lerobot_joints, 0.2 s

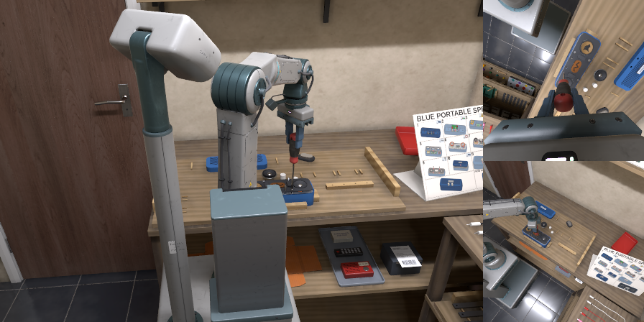R joints 21 -5 -12 111 -2 73 27, 352 -198 260, 1 -2 -100, 86 51 0, 31. Torso joints 412. Base. Camera -734 58 820, 87 -7 -49, -10 -99 -2
{"j1.pos": 21.4, "j2.pos": -5.4, "j3.pos": -11.6, "j4.pos": 111.3, "j5.pos": -1.6, "j6.pos": 73.0, "j7.pos": 26.9, "grip.pos": 28, "t1.pos": 412.1, "forward.pos": 0.0, "left.pos": 0.0, "turn_left.pos": 0.0}

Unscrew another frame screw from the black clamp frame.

{"j1.pos": 19.6, "j2.pos": -5.2, "j3.pos": -13.4, "j4.pos": 111.5, "j5.pos": -1.6, "j6.pos": 72.7, "j7.pos": -2.6, "grip.pos": 0, "t1.pos": 411.9, "forward.pos": 0.0, "left.pos": 0.0, "turn_left.pos": 0.0}
